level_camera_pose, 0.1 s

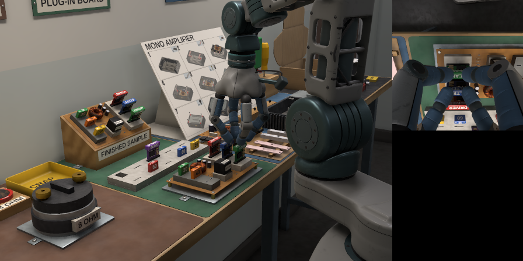R 88 355 1027, -3 100 0, -98 -3 -18, 24, tips 0 -21 156, 22 0 156, 0 22 157, -22 0 156. Base. Camera 450, -1 32 95, 100 2 0
R522589507497600500402497482024t500500500i500500500m500500500r500500500 B500500500

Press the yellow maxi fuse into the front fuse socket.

R516586514497600500402497482027t500499501i502500501m500502500r499500501
